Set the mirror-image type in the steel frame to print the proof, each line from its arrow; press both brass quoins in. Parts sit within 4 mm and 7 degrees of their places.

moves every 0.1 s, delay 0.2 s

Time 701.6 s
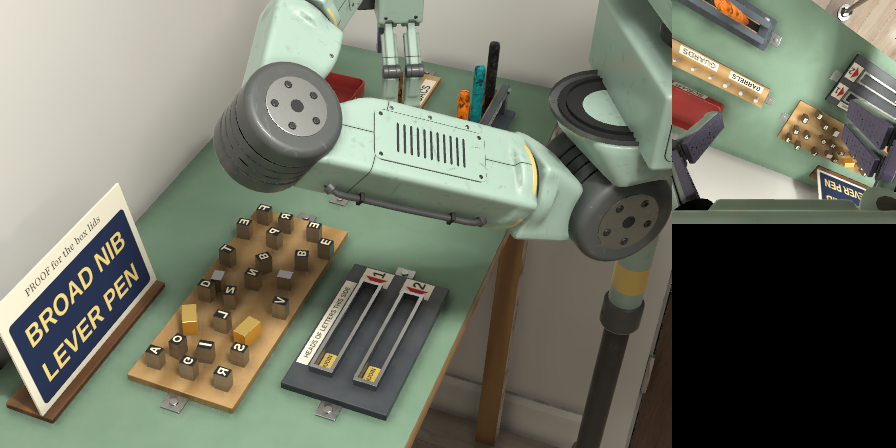C538 R525669534500600500510500401120e494635453

hold
R499500500
R498500500 B499500500
R497500500 B497500500
R495500499 B495500500
R494500499 B493500500
R492500499 B492500500
R490500499 B490500500
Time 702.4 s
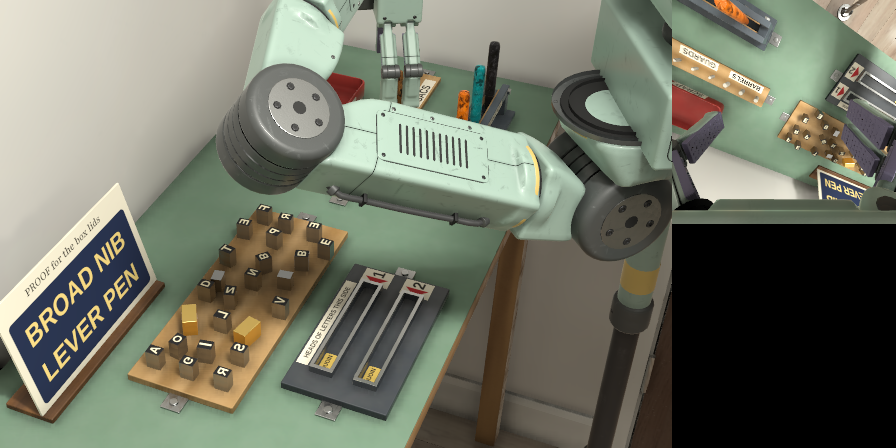C538 R525669534500600500510500401120e495635453

R489500499 B489500500
R488500499 B488500500
R488500499 B488500500
R486500499 B486500500
R485500498 B485500500
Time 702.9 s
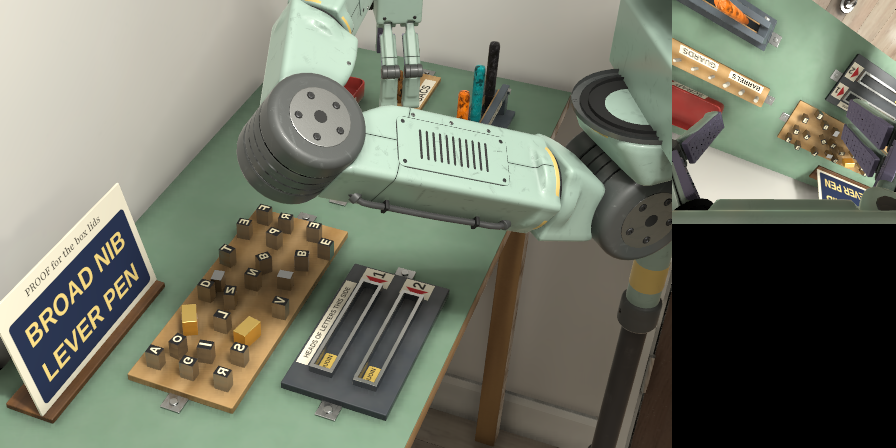C538 R525669534500600500510500401120e500637452

R484499498 B484500500
R483500498 B484500500
R482500499 B483500500
R483500499 B483500500
R483500498 B482500500
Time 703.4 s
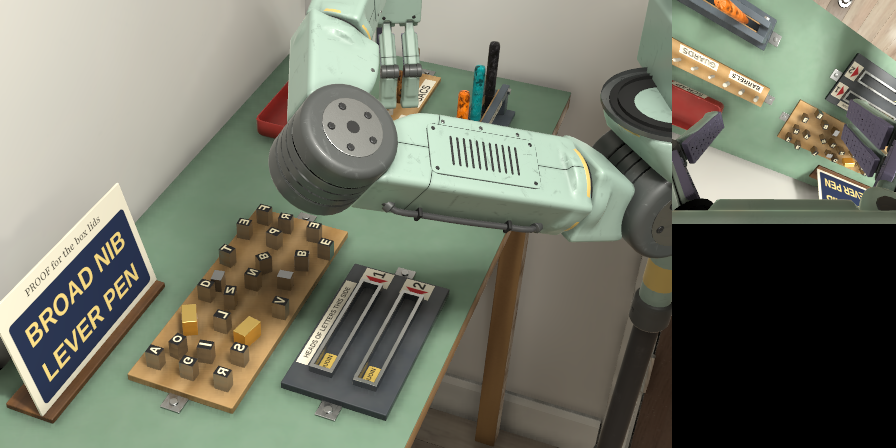C538 R524669534500600500510500401120e508639450

R482500498 B482500500
R483500498 B482500500
R483500499 B483500500
R483500498 B483500500
R483500498 B484500500
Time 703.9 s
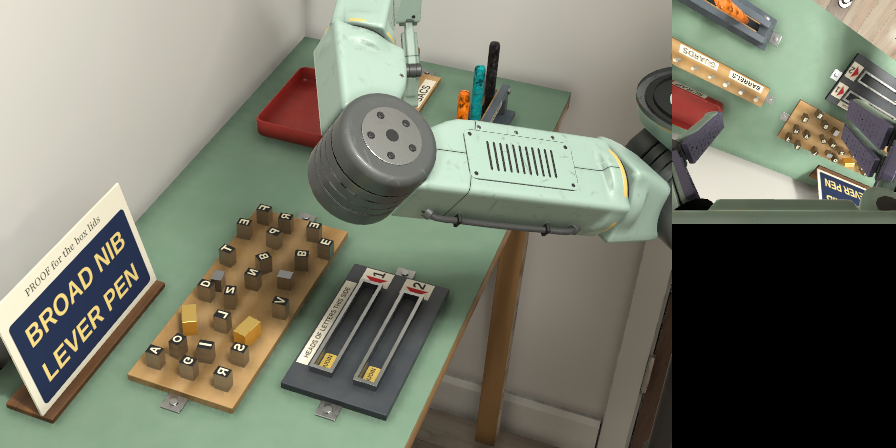C538 R524669534500600500510500401120e517641450

R484500498 B484500500
R485500499 B485500500
R487500499 B486500500
R487500499 B487500500
R488500499 B489500500
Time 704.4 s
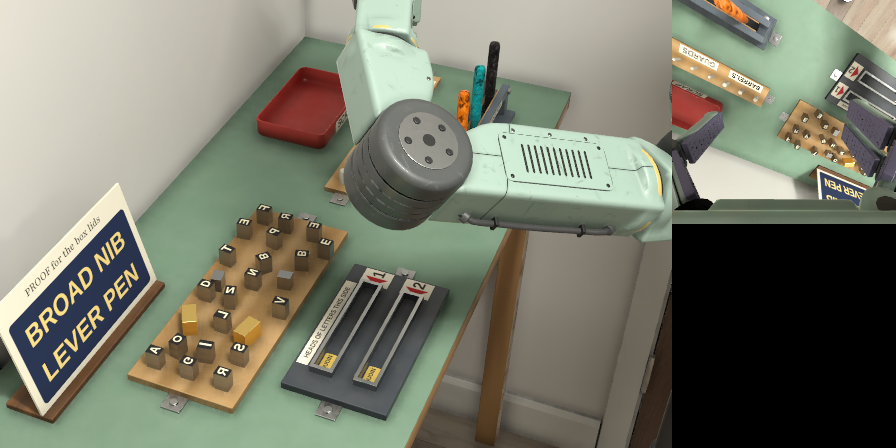C538 R524669534500600500510500401120e525643450

R489500499 B490500500
R491501499 B491500500
R492500499 B492500500
R494500499 B494500500
R495500500 B495500500
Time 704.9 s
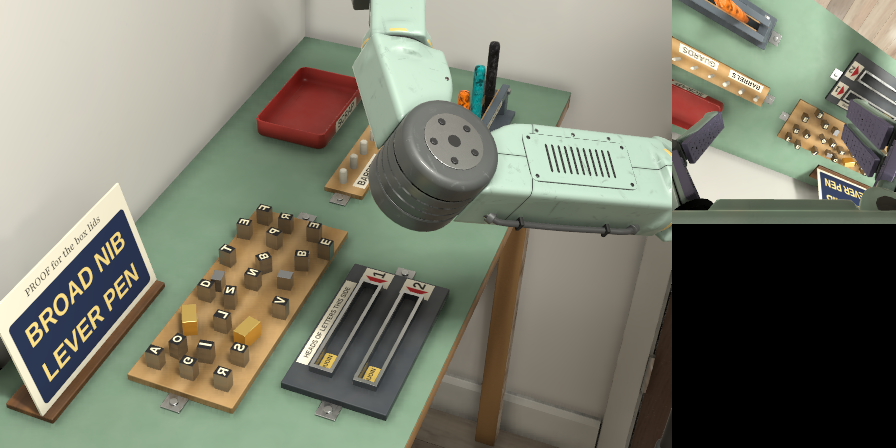C538 R524669534500600500510500401120e530643451

R497500500
R499500500
hold
hold
hold
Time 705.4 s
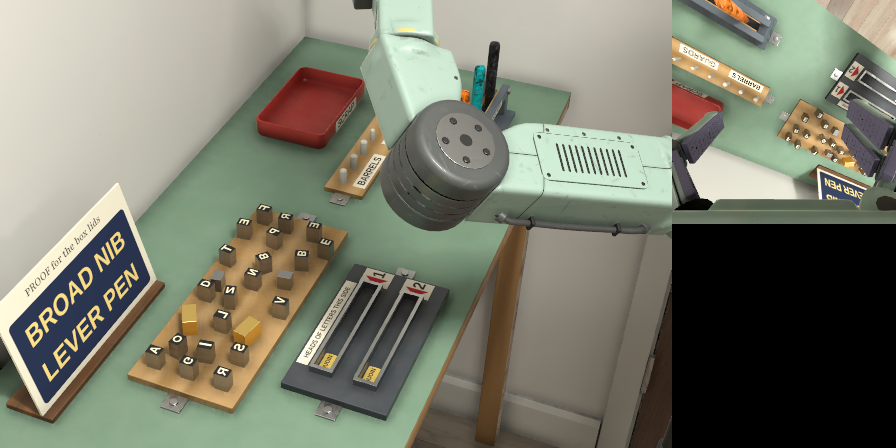C538 R524669534500600500510500401120e532643451

R495504494500501500460e504496492
R487509486500503500460e509491482
R477515475500504500460e516485471
R470519468500506500460e519485467
R465523463500507500460e516498468
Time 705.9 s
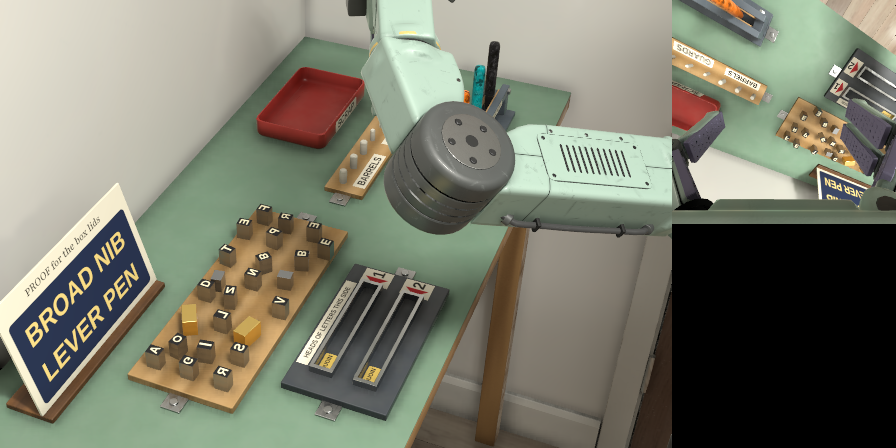C538 R522671531500600500508500400116e534642448

R465523462500507500460e511510472
R465524462500507500460e512506475
R466523463500507501460e512503478
R473517471500505501460
R482512480500503500460
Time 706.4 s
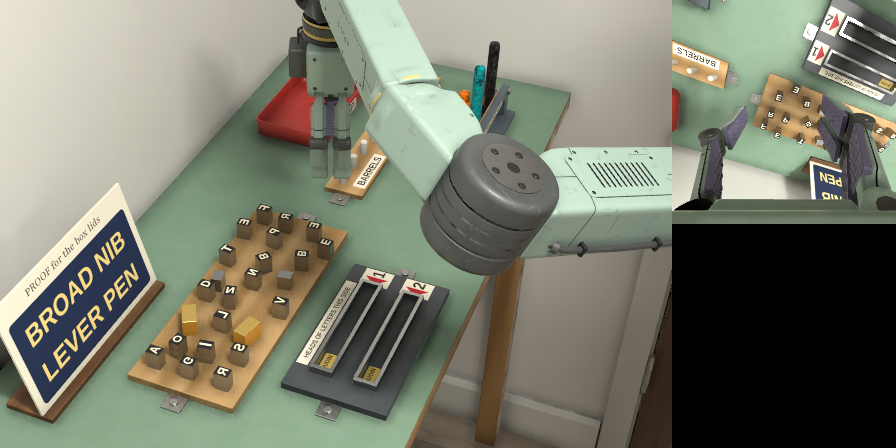C538 R505682513501600500496500400073e541641433

R492506491500502500465
hold
hold
R500499501
R500501501
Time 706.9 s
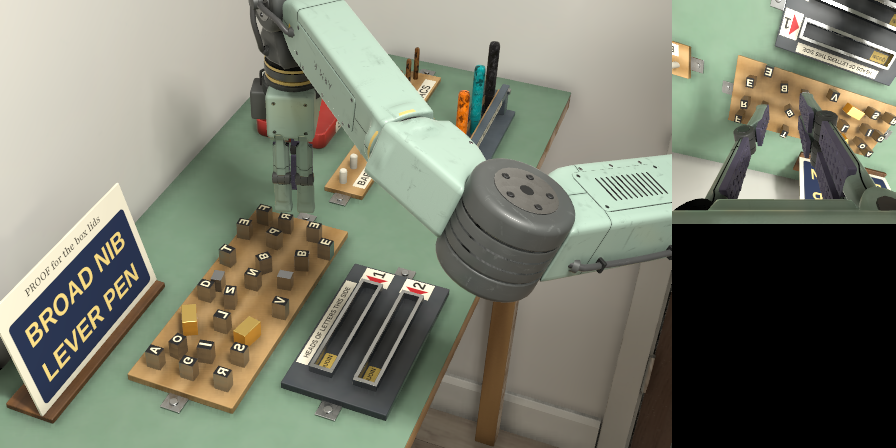C538 R497688504501600500491500400028e543644428

R500507501
R500516500500499500500
R499530500
R499539500
R499535500
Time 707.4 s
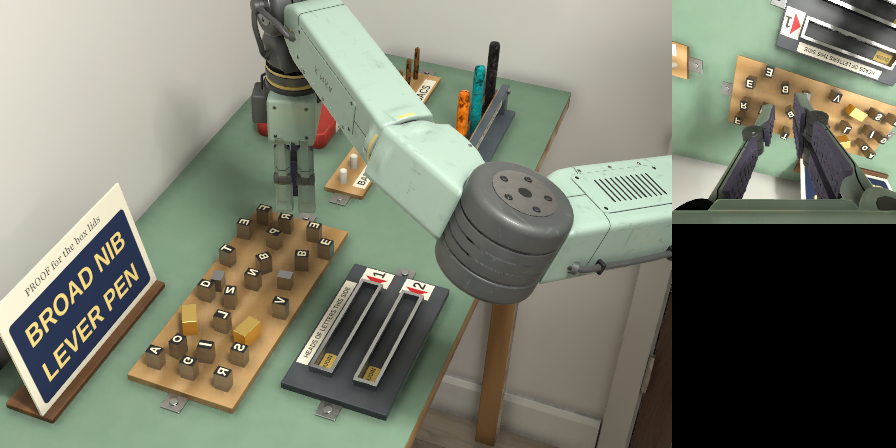C538 R497692504500600500491500400020e543647428

R500524500
R500511500500499501500
R500503500
hold
R500500500
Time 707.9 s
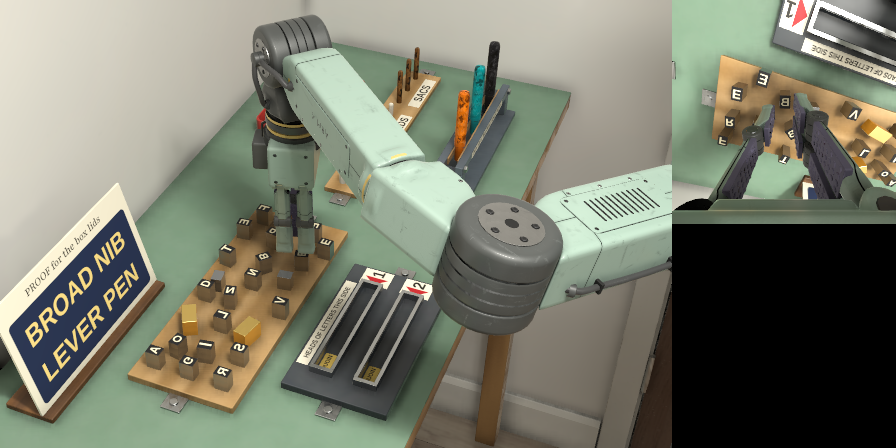C538 R496705504500600500492500400020e542652426

R500501500
R500505500500501500500
R500509500500502500500
R500512500
R500512500
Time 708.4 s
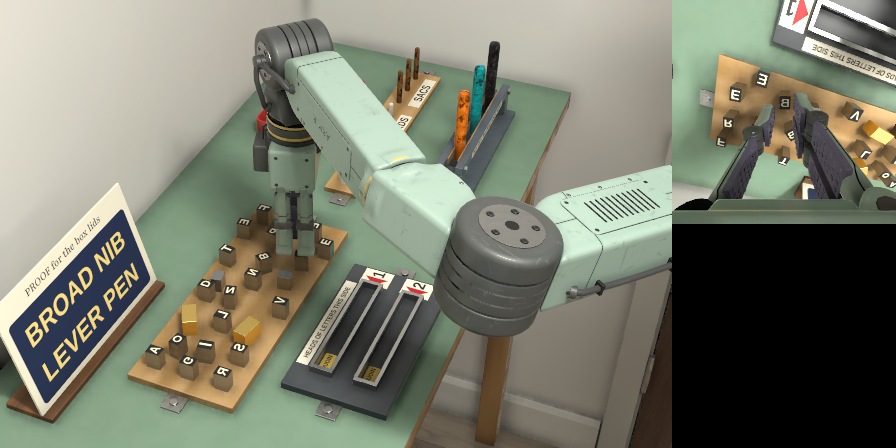C538 R496706504500600500491500400020e542652426

R500509500
R500504500500500500490
hold
hold
hold
